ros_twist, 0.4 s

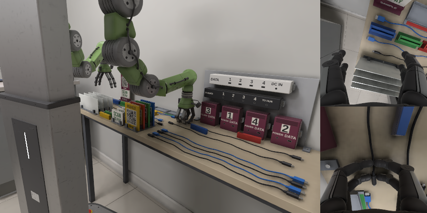R 484 -305 -2, 0 1 -100, -96 29 0, 0, tips 18 -7 131, 18 8 131, -18 13 131, -18 -14 131. L 559 342 143, 2 1 -100, 1 -100 -1, 126, tips 18 74 147, 18 -74 147, -18 -74 147, -18 74 147. Base. Camera -489 -654 367, 86 45 -26, 47 -88 2

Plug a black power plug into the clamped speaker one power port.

right_twist: {linear: {x: 0.000, y: 0.000, z: 0.000}, angular: {x: 0.00, y: 0.00, z: 0.00}}
right_gripper: {position: 0.000}
right_thumb: {thumb_x: 0.000, thumb_y: 0.042, thumb_z: -0.042}
right_index: {index_x: 0.000, index_y: -0.071, index_z: -0.067}
right_middle: {middle_x: 0.000, middle_y: -0.080, middle_z: -0.062}
right_ring: {ring_x: 0.000, ring_y: 0.081, ring_z: -0.064}
left_twist: {linear: {x: 0.000, y: 0.000, z: 0.000}, angular: {x: 0.00, y: 0.00, z: 0.00}}
left_gripper: {position: 0.126}
left_thumb: {thumb_x: 0.000, thumb_y: 0.000, thumb_z: 0.000}
left_index: {index_x: 0.000, index_y: 0.000, index_z: 0.000}
left_middle: {middle_x: 0.000, middle_y: 0.000, middle_z: 0.000}
left_ring: {ring_x: 0.000, ring_y: 0.000, ring_z: 0.000}
cmd_vel: {linear: {x: 0.000, y: 0.000}, angular: {z: 0.000}}
